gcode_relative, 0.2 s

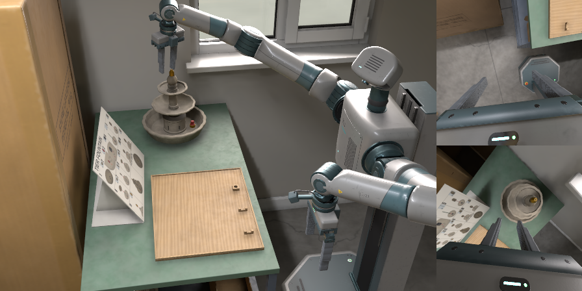R 735 -507 387, 8 -11 -99, -82 -57 0, 44. L 346 392 233, 0 0 -100, 0 -100 0, 128. Base. Camera 757 1366 1321, -10 -81 -58, -99 12 0

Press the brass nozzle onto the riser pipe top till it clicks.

T1 G91 G1 X0.4 Y1.6 Z0.1
